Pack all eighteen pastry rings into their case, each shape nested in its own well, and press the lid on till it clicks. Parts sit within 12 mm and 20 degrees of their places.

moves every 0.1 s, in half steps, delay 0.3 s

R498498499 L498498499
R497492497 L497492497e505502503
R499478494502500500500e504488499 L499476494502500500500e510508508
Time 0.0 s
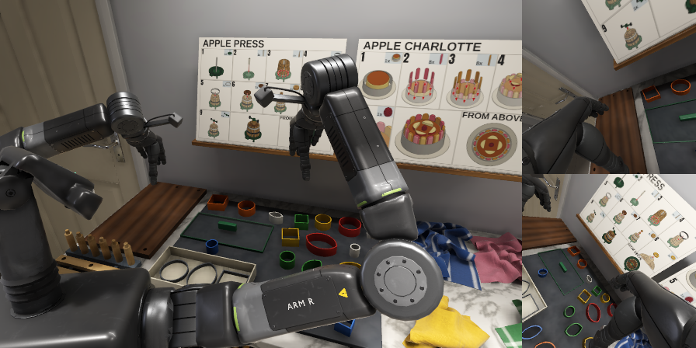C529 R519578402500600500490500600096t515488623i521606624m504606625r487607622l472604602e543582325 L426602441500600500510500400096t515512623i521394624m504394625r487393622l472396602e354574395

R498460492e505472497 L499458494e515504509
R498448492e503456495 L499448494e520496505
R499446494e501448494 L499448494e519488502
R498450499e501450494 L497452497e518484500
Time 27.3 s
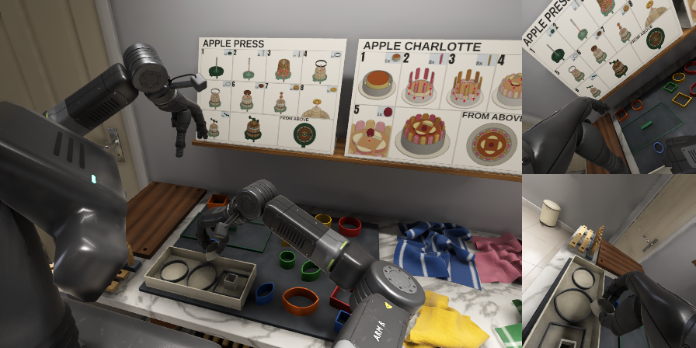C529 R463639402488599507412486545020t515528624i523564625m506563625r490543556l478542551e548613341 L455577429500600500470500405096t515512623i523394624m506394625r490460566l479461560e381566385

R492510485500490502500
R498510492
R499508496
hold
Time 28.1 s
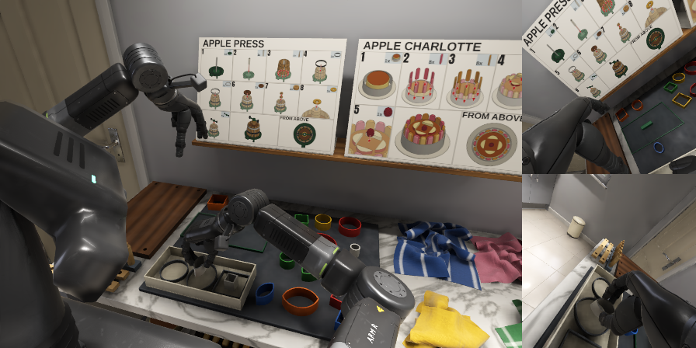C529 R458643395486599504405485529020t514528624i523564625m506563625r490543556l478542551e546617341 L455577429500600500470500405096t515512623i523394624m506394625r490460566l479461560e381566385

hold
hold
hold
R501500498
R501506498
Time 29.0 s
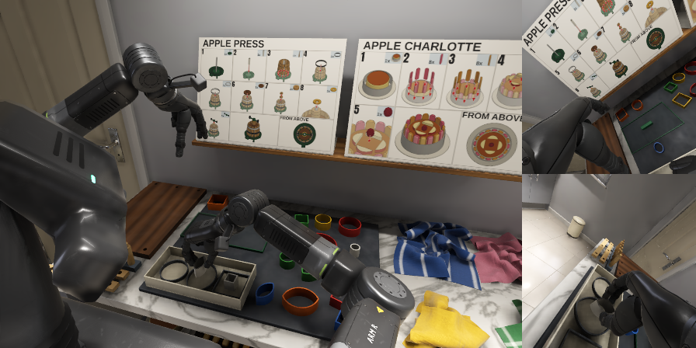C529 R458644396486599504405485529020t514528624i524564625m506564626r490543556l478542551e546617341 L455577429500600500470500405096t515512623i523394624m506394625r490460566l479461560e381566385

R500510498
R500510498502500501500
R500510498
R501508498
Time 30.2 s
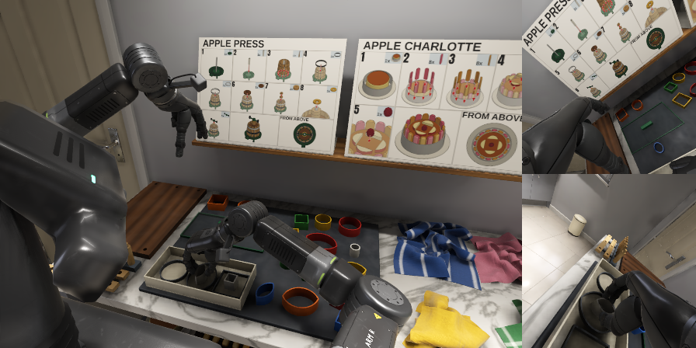C529 R458651396486599505405485528020t515528624i524564625m506564625r490543556l478542551e546621340 L455577429500600500470500405096t515512623i523394624m506394625r490460566l479461560e381566385

Rt501513496i499493498m500493497
R501500498t500505499i500497499m500497499
R501502498t500499500i500501500m500501500
Rt500499500m500501500
Rt500498500i500502500m500502500
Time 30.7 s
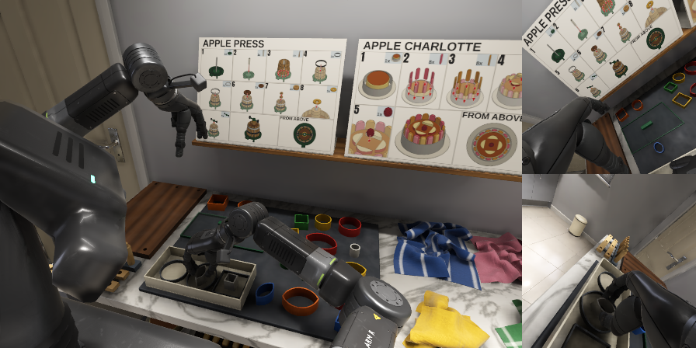C529 R458652396486599505405485527021t515528624i524564625m506564625r490543556l478542551e546621340 L455577429500600500470500405096t515512623i523394624m506394625r490460566l479461560e381566385

R501498498t500498500i500502500m500502500
R501486498t500496500i500504500m500505500
R500472498t500494500i500507500m500508500r500498504l500500503
R501458498502502500500r500499504l501498505
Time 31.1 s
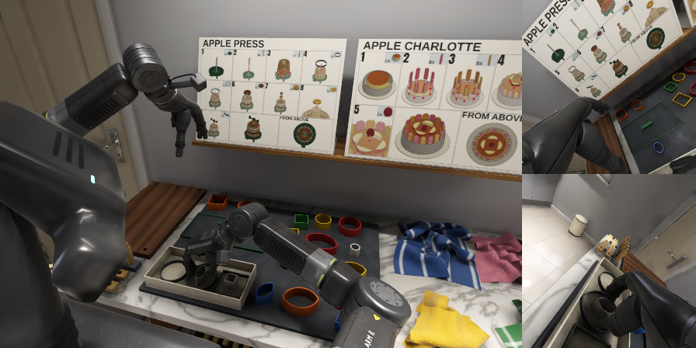C529 R458652396486599505405486527025t515526624i524567625m506566626r490543556l478542551e546621340 L455577429500600500470500405096t515512623i523394624m506394625r490460566l479461560e381566385

R507454494502504500500r500497504l501498506e511474503
R524458490501510504500t500498500r500499505e528480489
R540468486502516508500r500499505l500500502e544496471
R559478481503522512500r500501503l500500502e560506452
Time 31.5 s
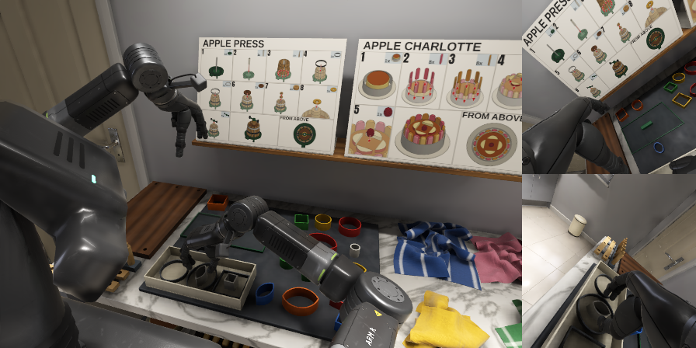C529 R458645396487599506405486529038t515521624i524574625m506574626r490541561l479540556e547618341 L455577429500600500470500405096t515512623i523394624m506394625r490460566l479461560e381566385

R570488477505526513500r500500502
R576494475505530513500
R576498473505530513500l500499501
R576500473507530513500
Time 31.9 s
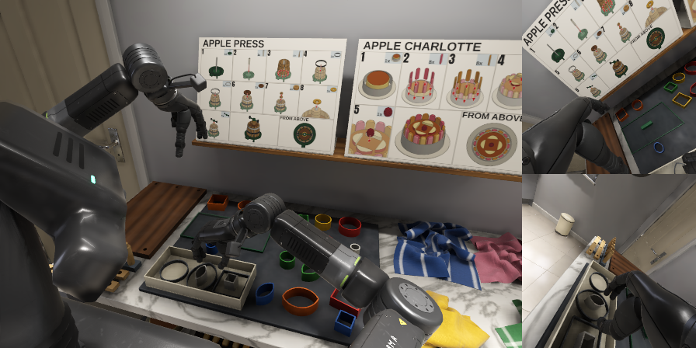C529 R467640393482598510411479540040t515520624i524574625m506574626r490540565l478540559e555617335 L455577430500600500470500405096t515512623i523394624m506394625r490460566l479461560e381566385

R574504476507530513500
R565506478507526511500l501500500
R555508480506522509500
R538510487505516505500
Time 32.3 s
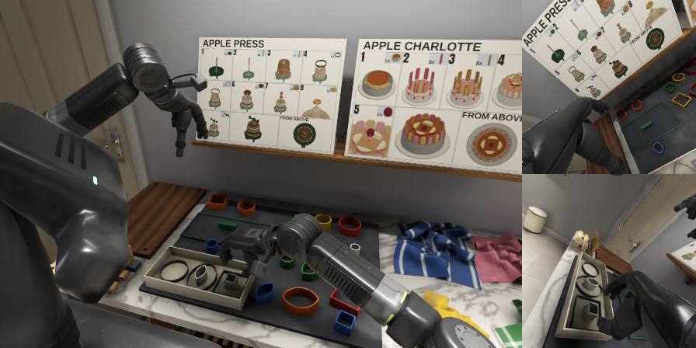C529 R485640388475595521426467559040t515519624i524574625m506574626r490540566l478539560e571621313 L455577429500600500470500405096t515512623i523394624m506394625r490460566l479461560e381566385

R521510493503510503500
R507508496
R503506497
hold
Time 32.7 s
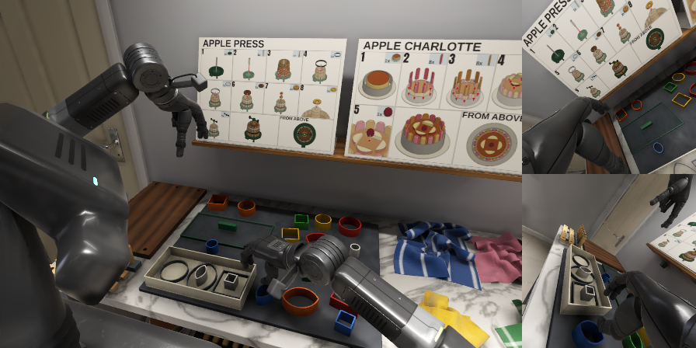C529 R494642385474593527435462566040t515519624i524574625m506574626r490540566l479539560e576622303 L455577429500600500470500405096t515512623i523394624m506394625r490460566l479461560e381566385

hold
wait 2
R498498499
hold
R498498499
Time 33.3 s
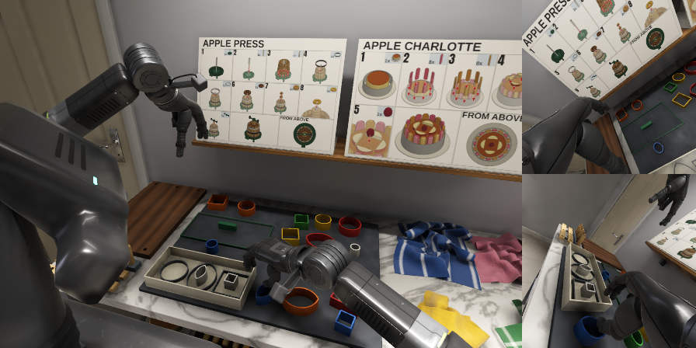C529 R495643385473592527436462567040t515519624i524574625m506574626r490540566l479539560e576622301 L455577429500600500470500405096t515512623i523394624m506394625r490460566l479461560e381566386

R498498499
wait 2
R498514500502502500500
R498528500
R498528500
R500518498
R504508493
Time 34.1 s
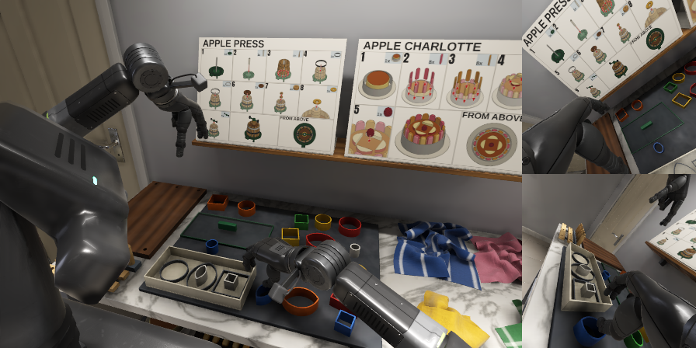C529 R494644385474592528436461567040t515519624i524574625m506574626r490540566l479539560e576623301 L455577429500600500470500405096t515512623i523394624m506394625r490460566l479461560e381566385

R509500487
R513498485
R513498485
R506494490
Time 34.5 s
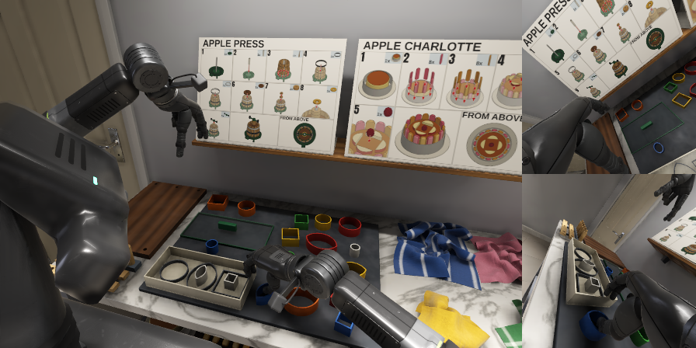C529 R495649385474592528437461567040t515519624i524574625m506574626r490540566l479539560e576624298 L455577429500600500470500405096t515512623i523394624m506394625r490460566l479461560e381566385

R500490498
R496482501
R498476500498500499500
R501482496489498490500
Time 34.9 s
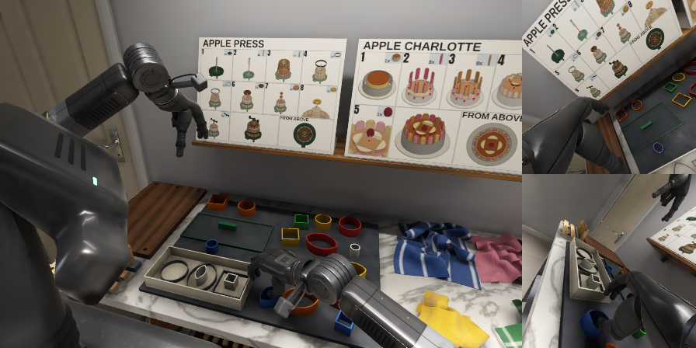C529 R497649383474592528437461567040t515519624i524574625m506574626r490540566l479539560e577623296 L455577429500600500470500405096t515512623i523394624m506394625r490460566l479461560e381566385

R504490491481498480500
R506496490475500475500
R506496492473500476500e492470549
R506498492473498476500
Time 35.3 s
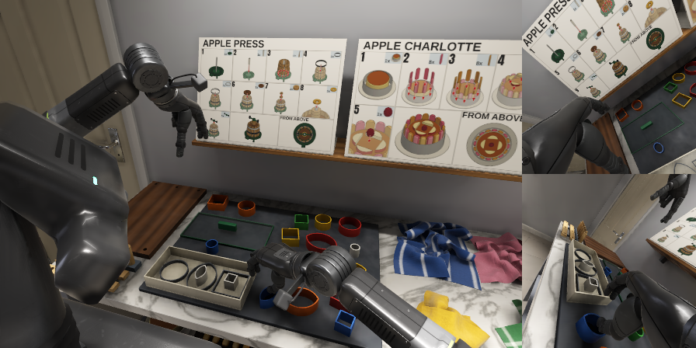C529 R497646383476594525435465568040t515519624i524574625m506574626r490540566l479539560e577621299 L455577429500600500470500405096t515512623i523394624m506394625r490460566l479461560e381567386

R504498491475498475500
R502498493486500483500
R501498496
hold
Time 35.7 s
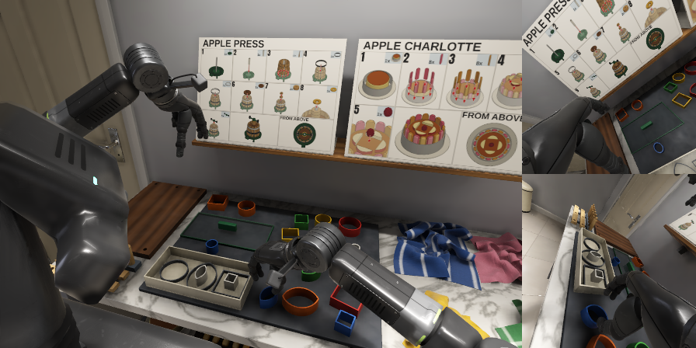C529 R500646380493600507431490572040t515519624i524574625m506574626r490540566l479539560e576616308 L455577429500600500470500405096t515512623i523394624m506394625r490460566l479461560e381567386

hold
hold
hold
R500510498498502500500
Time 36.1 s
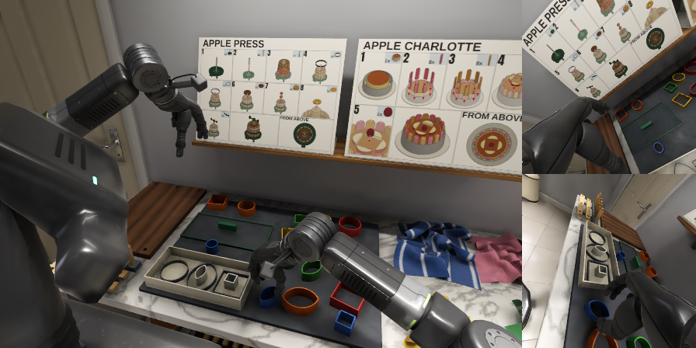C529 R500646379501600501430500572040t515519624i524574625m506574626r490540566l479539560e575614312 L455577429500600500470500405096t515512623i523394624m506394625r490460566l479461560e381566385

R501522498498504500500
R501526496
R500522498
R498514499
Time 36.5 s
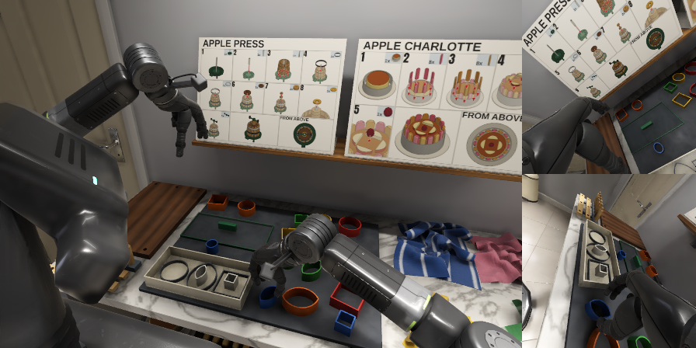C529 R500648379500600500431500573040t515519624i524574625m506574626r490540566l479539560e574615311 L455577429500600500470500405096t515512623i523394624m506394625r490460566l479461560e381566385

R498506499
hold
hold
hold
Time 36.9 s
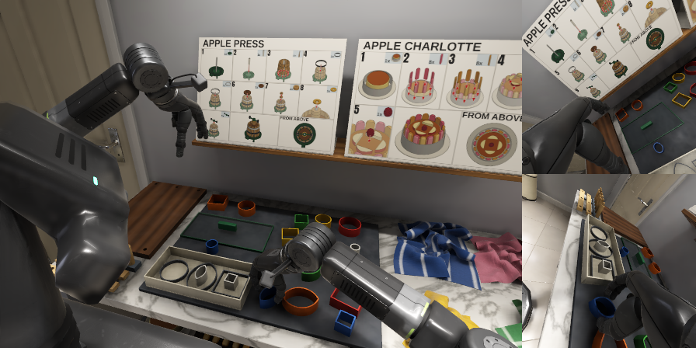C529 R500652379500600500432500573040t515519624i524574625m506574626r490540566l479539560e574617311 L455577429500600500470500405096t515512623i523394624m506394625r490460566l479461560e381567385

Rt500504500i500496500m500494499
R500500498
Rt500504500i500496500m500495500
R500500498t500503500i500496500m500496500
Rt500498500i500496500m500501500
R500496498i500496500
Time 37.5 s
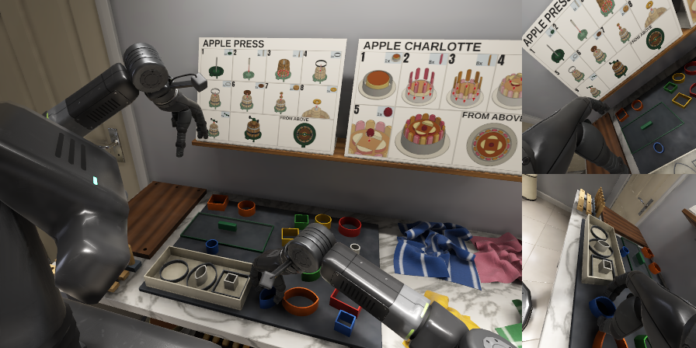C529 R500652379500600500432500573033t515522624i524571625m506570625r490540566l479539560e574617311 L455577429500600500470500405096t515512623i523394624m506394625r490460566l479461560e381566385

R500484498t501506499i499499500m500497499l500500499
R498466499t502514497i499498499m500493498r500500497l500500497
R496450501t501512498m500495499
R488444503500498500500i499496499m500495499r500500497l501500497
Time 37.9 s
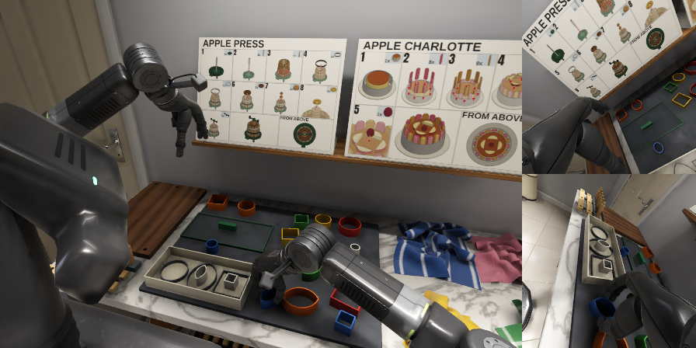C529 R501651379500600500432500573032t515521624i524567625m506569625r490540566l479539560e574616311 L455577429500600500470500405096t515512623i523394624m506394625r490460566l479461560e381567385

R471450509498492499500t500510498i499495499m499494498r500500497l501501498
R449460519495484495500t500511498i499494499m499493498l501501498
R427474528494476491500r500500497l500500498
R410484535494470491500t501512498l500500498
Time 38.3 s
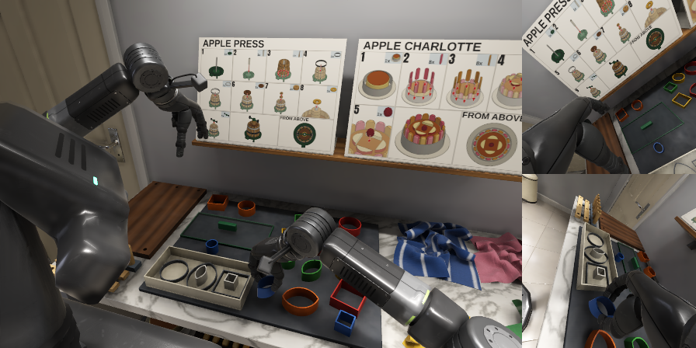C529 R499642380500600500431500572029t515524624i524569625m507568625r490540563l479539556e574613313 L455577429500600500470500405096t515512623i523394624m506394625r490460566l479461560e381566385

R401492535493470489500t501513497r500501497l500500498e418480592
R403496534493470489500t501515497i500493499m500493498l500501498e411478584
R403500534495468489500t501516496i499492498m500492497r500501498l500501498e405480575
R407504533496470491500i499492498r500501498
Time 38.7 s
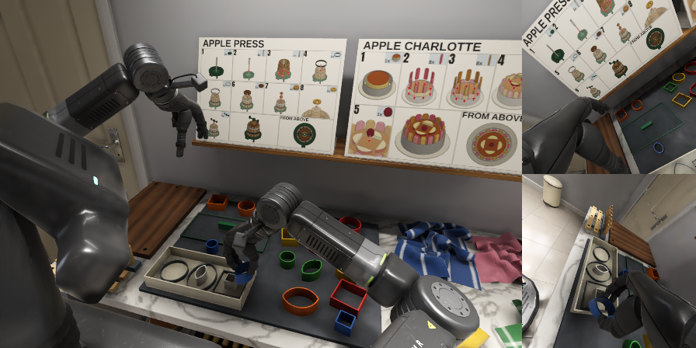C529 R481637387508600494418509556029t515524624i523568625m506568625r490540559l479540553e559609335 L455577430500600500470500405096t515512623i523394624m506394625r490460566l479461560e381566385

R416506529498474490500r500501499l500501499
R433510523498478492500r500501499
R458510514499486496500
R479512505500492498500
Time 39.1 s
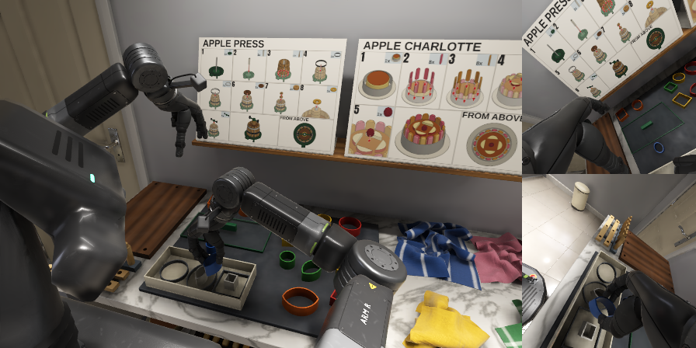C529 R463638394516598493409517538028t515524624i524568625m506568625r490541557l478541551e543606346 L455577429500600500470500405096t515512623i523394624m506394625r490460566l479461560e381566385

R494512499t500516496r499502499
R500508498
hold
R501500498
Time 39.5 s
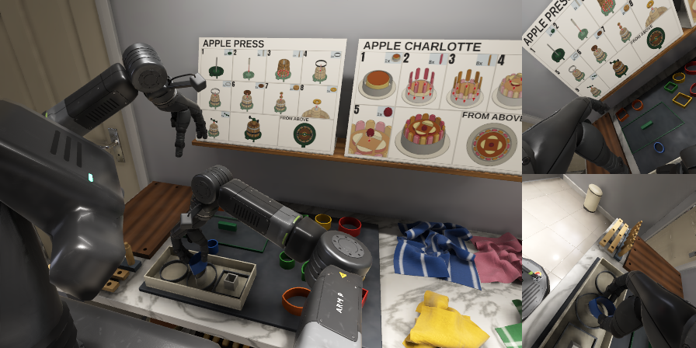C529 R455641397520598493407521529028t515524624i524568625m506568625r490542556l478542551e531605352 L455577429500600500470500405096t515512623i523394624m506394625r490460566l479461560e381566385

hold
hold
hold
hold
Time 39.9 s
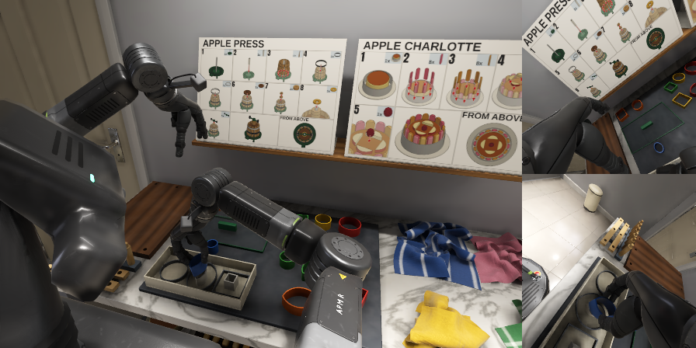C529 R455642397520598493407521529028t514524624i524568625m506568625r490543555l478542551e531606352 L454577429500600500470500405096t515512623i523394624m506394625r490460566l479461560e381566385

hold
R503498497
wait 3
R501500498502498501500
R499504496504498501500
R499506496504498501500
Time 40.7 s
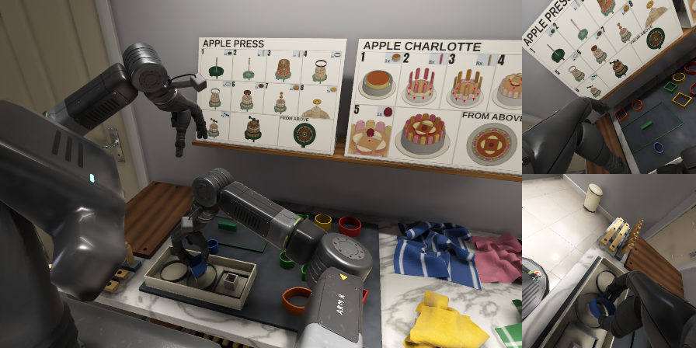C529 R455642397520598494407521529028t514524624i524568625m506568625r490543555l478542551e531606352 L455577429500600500470500405096t515512623i523394624m506394625r490460566l479461560e381566385

R501506496
R505506497
R507504496
R509502496503500505500
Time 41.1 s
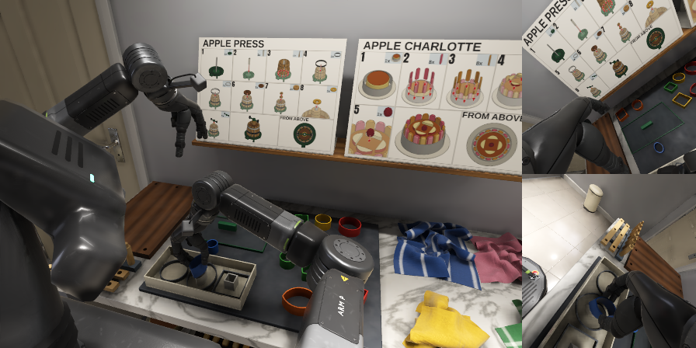C529 R455643397519598496406519528028t514524624i524568625m506568625r490543555l478542551e532607351 L455577429500600500470500405096t515512623i523394624m506394625r490460566l479461560e381566385

R511500493506500515500
R511502495507500521500
R511506495508500523500
R509510496508500523500
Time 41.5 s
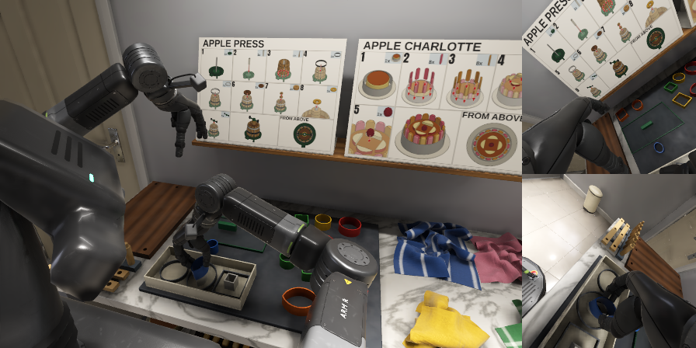C529 R456645396517599498406517529028t514524624i524568625m506568625r490543555l478542551e533608350 L454577430500600500470500405096t515512623i523394624m506394625r490460566l479461560e381566385

R505510497504500516500
R501510498
R500508498
R500510498
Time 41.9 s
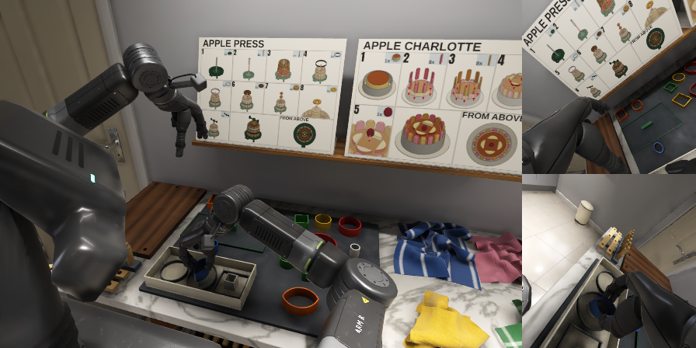C529 R458647396501600503404500529028t514524624i524568625m506568625r490543555l478542551e541615345 L455577429500600500470500405096t515512623i523394624m506394625r490460566l479461560e381566385

R501510498
R501510498
R501510498
R501508498
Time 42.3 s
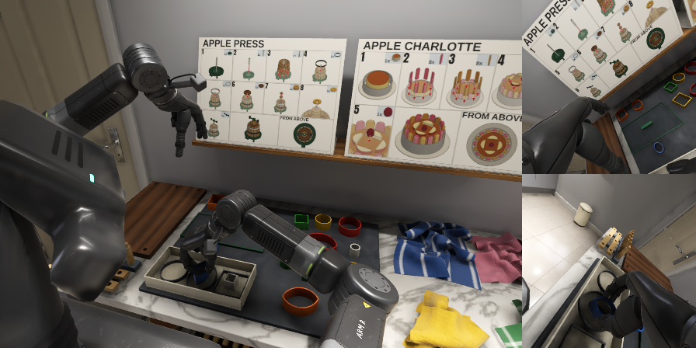C529 R457649396500600502404499529028t514524624i524568625m506568625r490543555l478542551e541617344 L454577429500600500470500405096t515512623i523394624m506394625r490460566l479461560e381566385

hold
hold
R501500498t501513497i499494498m500493498
Rt500506499i500497499m500497499
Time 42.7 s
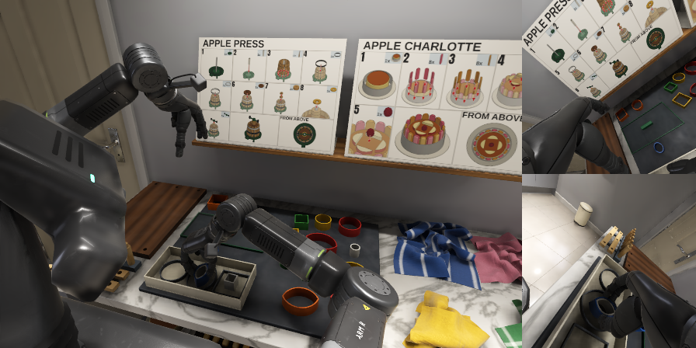C529 R457651396499600503404499529029t514524624i523568625m506568625r490543555l478542551e541619343 L455577429500600500470500405096t515512623i523394624m506394625r490460566l479461560e381566385

R500502498t500499500i500501500m500501500
Rt500499500i500501500m500501500
Rt500499500i500502500m500502500
R501496498t500498500i500503500m500502500
R501486498t500496500i500505500m500505500
R501472498t501493500i500508500m500507500r500499502l500500503
R503460497t501495500m500506500r500498506l501498505e506476507
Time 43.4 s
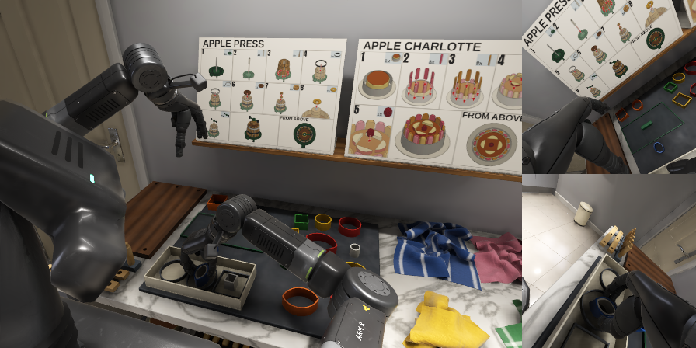C529 R457652396500600503404499529032t514522624i524569625m506570625r490543555l478542551e541619343 L455577429500600500470500405096t515512623i523394624m506394625r490460566l479461560e381566385

R510454498500502502500r500498504l501497504e512472505
R531458501500508502500r500498506l501498504
R554466501500514500500r500499505l500499504
R579476501500518500500l500500503
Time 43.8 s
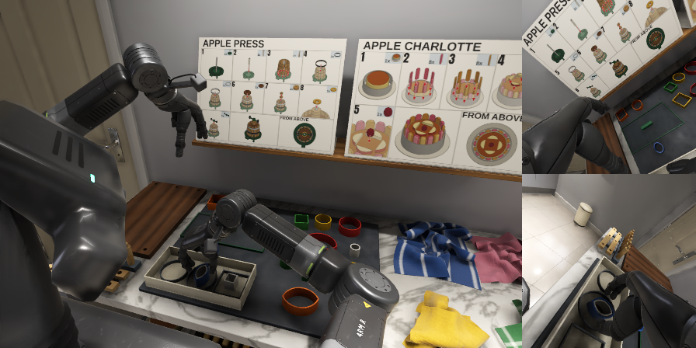C529 R458646396500600503404499529046t515516624i524578625m506577625r490542560l478540555e542615345 L455577429500600500470500405096t515512623i523394624m506394625r490460566l479461560e381566385

R593484502498522500500
R602488504498526500500r500500501
R602492504498526499500
R601494502500524498500
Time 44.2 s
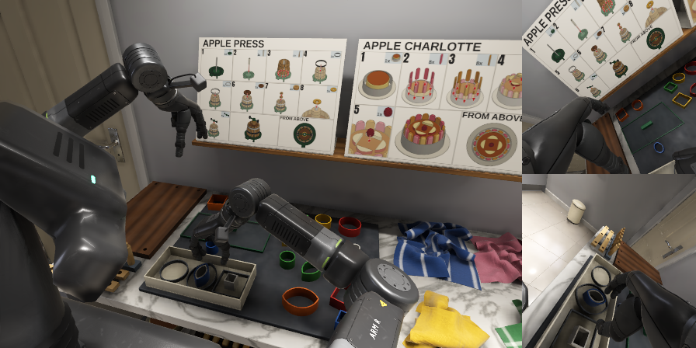C529 R468640397499600503407498538047t515516624i524578625m506578625r490540565l478539559e549613341 L454577430500600500470500405096t515512623i523394624m506394625r490460566l479461560e381566385

R601498502500524500500
R602500504498526500500
R600502504498526500500e540490453
R602504504500524498500
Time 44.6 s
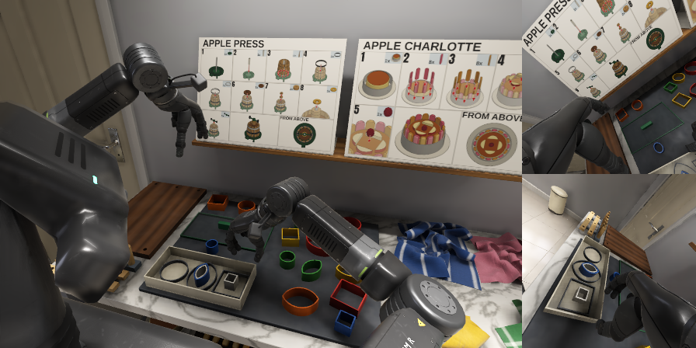C529 R492638398500600502417499556047t515516624i524578625m506578625r490540566l478539559e564612328 L455577429500600500470500405096t515512623i523394624m506394625r490460566l479461560e381566385

R597506503500524498500
R587510503498522500500
R573514503498518500500
R549516500500512500500
